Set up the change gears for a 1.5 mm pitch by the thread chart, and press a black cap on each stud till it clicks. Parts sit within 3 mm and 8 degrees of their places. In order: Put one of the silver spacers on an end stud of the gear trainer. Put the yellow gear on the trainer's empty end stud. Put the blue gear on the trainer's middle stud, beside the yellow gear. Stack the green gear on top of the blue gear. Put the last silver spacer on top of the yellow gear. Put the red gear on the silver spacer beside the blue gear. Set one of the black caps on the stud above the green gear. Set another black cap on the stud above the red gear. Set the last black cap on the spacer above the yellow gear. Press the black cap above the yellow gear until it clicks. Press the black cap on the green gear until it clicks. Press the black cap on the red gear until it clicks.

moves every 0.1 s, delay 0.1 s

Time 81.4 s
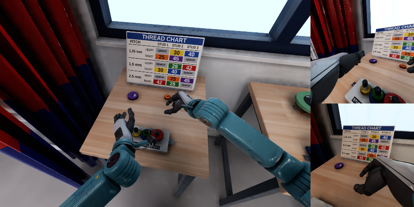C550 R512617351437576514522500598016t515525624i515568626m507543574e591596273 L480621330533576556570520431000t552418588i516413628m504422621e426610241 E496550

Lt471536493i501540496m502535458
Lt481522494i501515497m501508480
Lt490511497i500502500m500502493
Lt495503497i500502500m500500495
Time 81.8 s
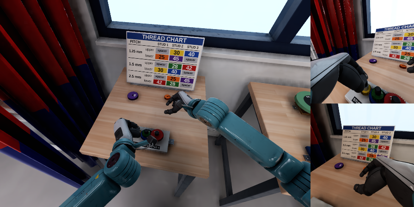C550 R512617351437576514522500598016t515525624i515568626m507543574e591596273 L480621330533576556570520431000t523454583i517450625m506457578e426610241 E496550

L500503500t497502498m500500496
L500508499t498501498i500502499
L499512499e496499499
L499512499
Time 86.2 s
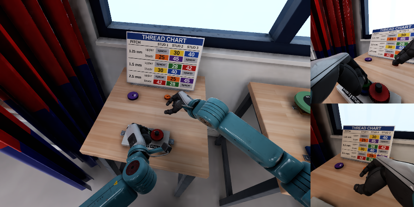C550 R512618351437576514522500598016t515525624i515568626m507543574e591596273 L490626329533573559570523432000t521456580i517450625m506457575e434611241 E496550

L501512496i502512495e499500501
L501509497
L501506497i502513495
L502503497
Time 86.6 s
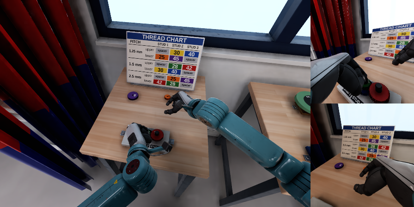C550 R512617351437576514522500598016t515525624i515568626m507543574e592596273 L490625329533575558570522432000t521456580i517452625m506457575e434611241 E496550

L502500498i502512495
L501496499
L500493500i500502499
L500494500i499496502
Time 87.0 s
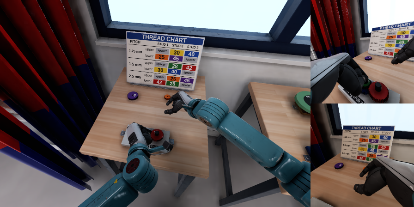C550 R512617351437576514522500598016t515525624i515568626m507543574e591596273 L490623328533576556570521431000t521456580i519460621m506457575e435611241 E496550

Li499494503
Li499495502
Li500497501
L501501500
L510499498
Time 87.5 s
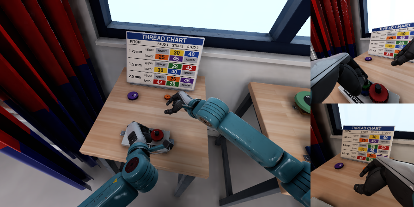C550 R512617351437576514522500598016t515525624i515568626m507543574e592596273 L491623328533576556570521431000t521456580i518454624m506457575e435611242 E496550

L520497496
L524499496e519499504
L523503496e517499504
L515508497
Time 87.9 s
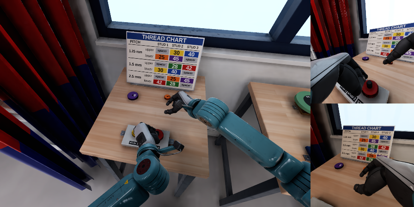C550 R512618351437576514522500598016t515525624i515568626m507543574e591596273 L499623327533576556570521431000t521456580i518454624m506457575e442611243 E496550

L506512498
L500514498
L499514498
L498519498i499498501
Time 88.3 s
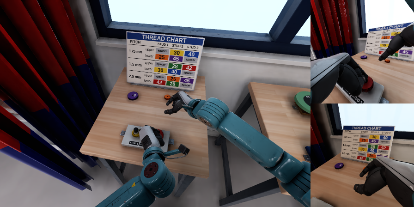C550 R512617351437576514522500598016t515525624i515568626m507543574e592596273 L501626326533575558570521432000t521456580i518455624m506457575e443611242 E496550

L497522498
L497522498i499497501
L497522498i498494502
hold
Li498493502
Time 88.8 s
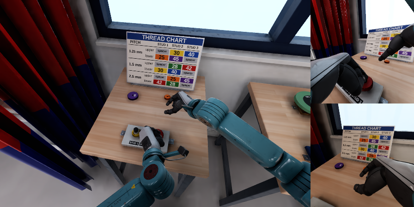C550 R512618351437576514522500598016t515525624i515568626m507543574e591596273 L501626326534573559570522432000t521456580i518456623m506457575e442611242 E496550

Li498492502
L497523498i498493502
L497524499
Li497491503
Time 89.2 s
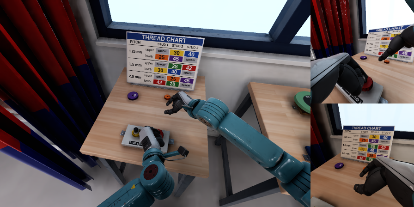C550 R512617351437576514522500598016t515525624i515568626m507543574e591596273 L501626327535573559570522432000t521456580i518456622m506457575e442611242 E496550

L498524498
Li497490504
hold
Li497490504
L497525499i497491503
L497524499
